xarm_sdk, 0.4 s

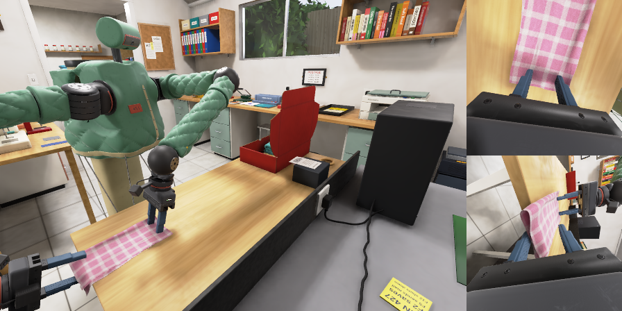R 492 -639 12, 34 89 -31, 11 29 95, 56. L 567 -448 16, -11 -27 -96, -93 37 0, 46. Base. Camera 1003 -838 468, -36 85 -39, 92 38 -2
right.set_servo_cartesian([491.7, -638.6, 12.4, 108.0, -0.2, 158.7])
right.set_gripper_position(433)
left.set_servo_cartesian([566.5, -447.6, 16.0, 180.0, -17.1, -111.5])
left.set_gripper_position(353)
base.move(0.0, 0.0, 0.0)

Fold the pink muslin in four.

right.set_servo_cartesian([490.8, -638.7, 11.0, 107.9, 0.2, 158.7])
right.set_gripper_position(356)
left.set_servo_cartesian([566.8, -446.7, 12.3, 179.8, -16.9, -111.4])
